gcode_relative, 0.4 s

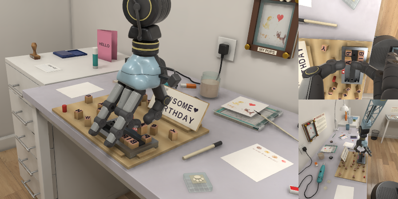R 533 -242 65, 0 0 -100, -100 5 0, 12, tips 0 -19 158, 30 115 165, 0 16 160, -30 116 164. Base. Camera 75 -712 399, 66 65 -38, 72 -70 5

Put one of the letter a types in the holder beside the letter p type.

G91 G1 X-0.3 Y-0.4 Z-7.9 A0.0 B0.0 C0.0 S0.0
